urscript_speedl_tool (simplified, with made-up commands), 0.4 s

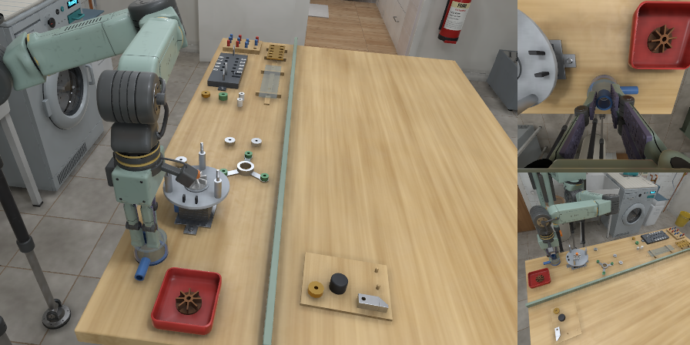R -153 507 494, 0 100 0, -10 0 -99, 22. Camera 1413, 4 60 80, 100 -6 0

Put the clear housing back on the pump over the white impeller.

speedl(in_tool([0.000, 0.000, -0.170, 0.00, 0.00, 0.00]), a=5)
rq_move(254)
